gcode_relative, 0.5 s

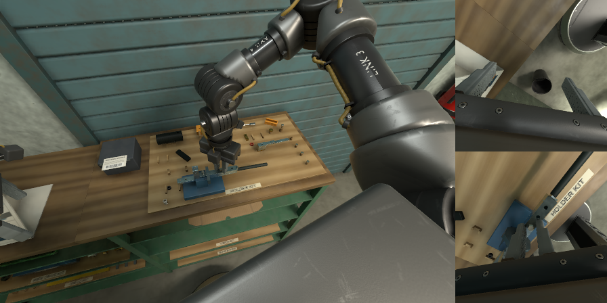R 441 -174 98, 0 0 -100, -80 -59 0, 18. L 469 303 191, 0 0 -100, -97 -23 0, 110. Base. Head -27 50. Camera 119 -35 595, 57 -29 -77, -45 -89 0

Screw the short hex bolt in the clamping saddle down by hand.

T1 G91 G1 X0.3 Y0.0 Z0.5 A0.0 B-0.1 C8.1 S0.0
